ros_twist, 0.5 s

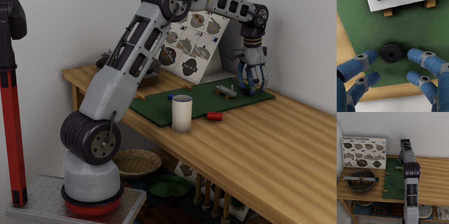R 849 -370 34, 5 -6 -100, 77 64 0, 41, tips 18 -29 147, 18 29 147, -18 29 147, -18 -28 146. Camera -901 -531 656, 89 23 -38, 26 -97 2

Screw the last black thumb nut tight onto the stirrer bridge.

twist: {linear: {x: 0.000, y: 0.000, z: -0.004}, angular: {x: 0.00, y: 0.00, z: 0.00}}
gripper: {position: 0.029}
thumb: {thumb_x: 0.000, thumb_y: 0.015, thumb_z: -0.002}
index: {index_x: 0.000, index_y: -0.015, index_z: 0.000}
middle: {middle_x: 0.000, middle_y: -0.015, middle_z: 0.000}
ring: {ring_x: 0.000, ring_y: 0.013, ring_z: 0.000}
